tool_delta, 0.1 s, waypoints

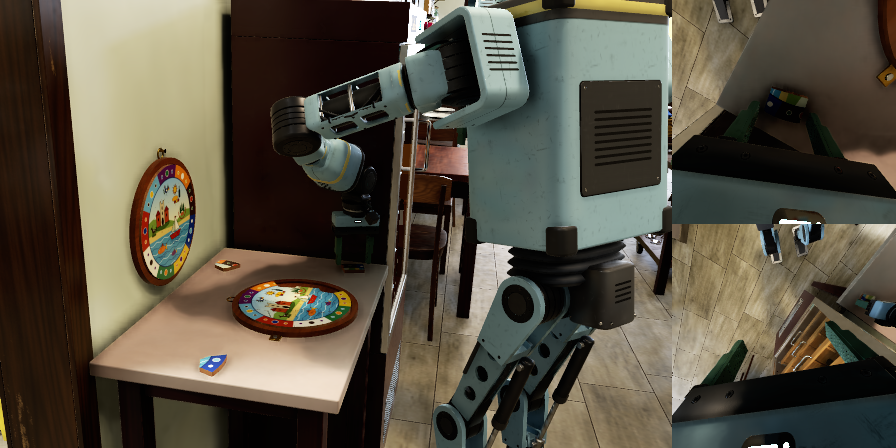R 369 239 1532, 0 100 0, -85 0 -53, 110. L 63 542 1447, -1 100 0, -98 -1 -21, 66. Base. Camera 569, 1 30 95, 100 -4 0

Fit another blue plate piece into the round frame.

R500500500 L500500505501499500500 B500500500
